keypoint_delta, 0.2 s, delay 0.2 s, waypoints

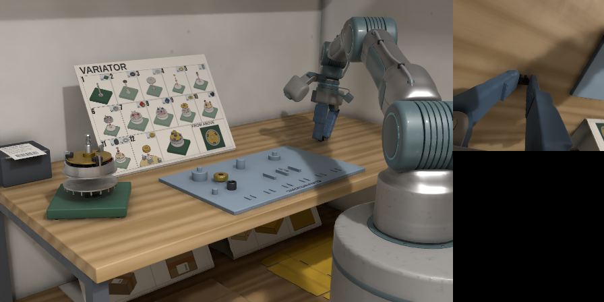R 287 439 1658, -16 98 -14, -73 -21 -65, 19. Base. Camera 460, 0 28 96, 100 -1 0

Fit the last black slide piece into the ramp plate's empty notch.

R438462451499498493518502495 B500499500
